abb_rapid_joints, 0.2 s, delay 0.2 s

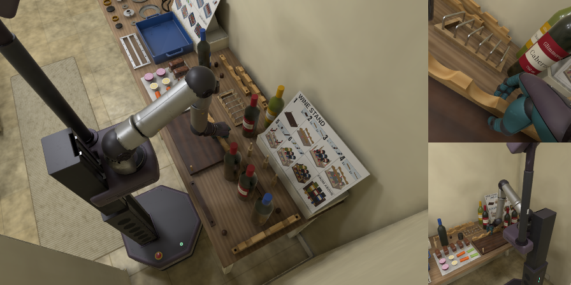R joints 1 63 11 117 10 -38 -10, 486 89 39, 1 7 -100, 100 3 2, 39, tips 15 18 125, 24 72 126, 7 72 125, -10 40 66, -22 39 60. Torso joints 872. Base. Camera 162 -558 1255, 20 44 -87, 90 -44 -2
MoveAbsJ [1.3,62.7,11.4,117.3,9.5,-38.3,-9.6], vmax, fine, tool0;
g_MoveTo 38.9;
Set_thumb [14.9,18.1,124.6];
Set_index [24.1,72.0,125.8];
Set_middle [6.5,72.0,125.3];
Set_ring [-9.7,40.4,65.7];
Set_little [-21.7,39.4,59.6];
Set_torso [872.0];
Set_base [0.0,0.0,0.0];

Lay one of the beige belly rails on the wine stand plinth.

MoveAbsJ [1.1,56.2,11.6,120.6,11.1,-35.2,-9.8], vmax, fine, tool0;
g_MoveTo 37.6;
Set_thumb [14.8,20.0,124.8];
Set_index [24.2,71.9,125.8];
Set_middle [6.5,71.9,125.3];
Set_ring [-9.7,40.3,65.9];
Set_little [-21.2,39.4,59.0];
